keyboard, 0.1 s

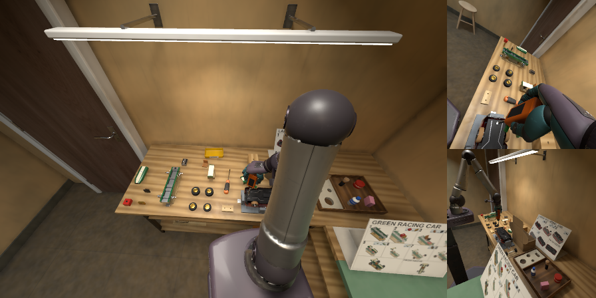R 144 658 394, 2 100 -1, -92 2 40, 36, tips 17 21 124, 20 72 125, 3 72 125, -13 71 121, -28 67 109. Base. Camera 926, 0 73 68, 100 0 0

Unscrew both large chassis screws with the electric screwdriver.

> f2 x15
